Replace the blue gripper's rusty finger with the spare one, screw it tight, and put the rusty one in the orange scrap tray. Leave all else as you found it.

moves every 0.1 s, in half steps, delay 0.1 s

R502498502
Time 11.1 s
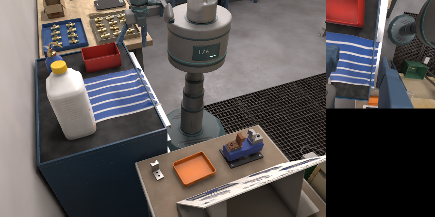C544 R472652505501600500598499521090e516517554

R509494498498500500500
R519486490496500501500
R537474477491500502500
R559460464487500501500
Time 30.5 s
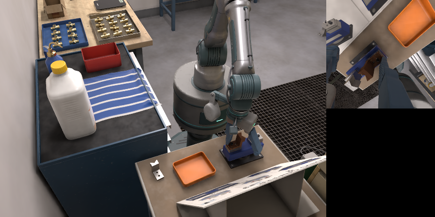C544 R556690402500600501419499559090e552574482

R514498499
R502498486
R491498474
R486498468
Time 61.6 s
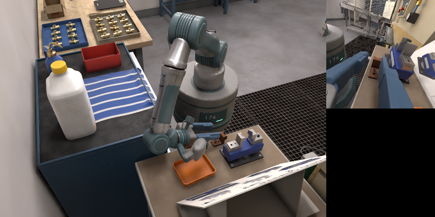C544 R547695415589529535536500407033e516604449

hold
hold
R504496502
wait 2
R503498504
hold
R503500504500500500485
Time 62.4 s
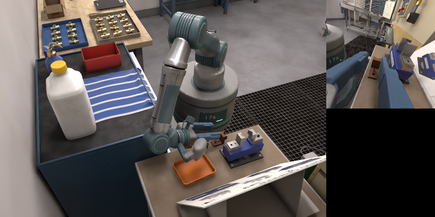C544 R548695415589529535536500407033e516604449

R503506504
R507514503
R511524505498500499500
R514534507
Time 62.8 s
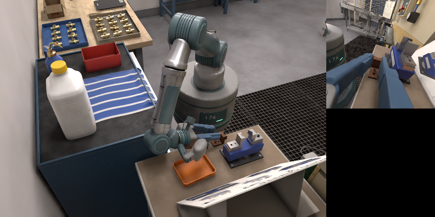C544 R549698416589529535536500407018e516605448

R514536509
R512530510
R508520509
R504510508
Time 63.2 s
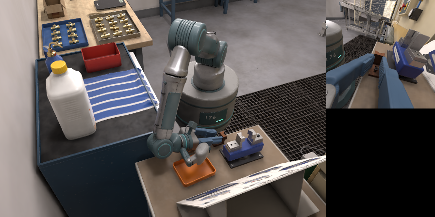C544 R551705417589529535536500407018e515609445

R500504506
R501502504
hold
hold
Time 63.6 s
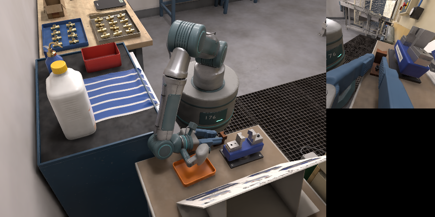C544 R551706418589529535536500407018e515609445

R501500502500500500482
hold
hold
hold
hold
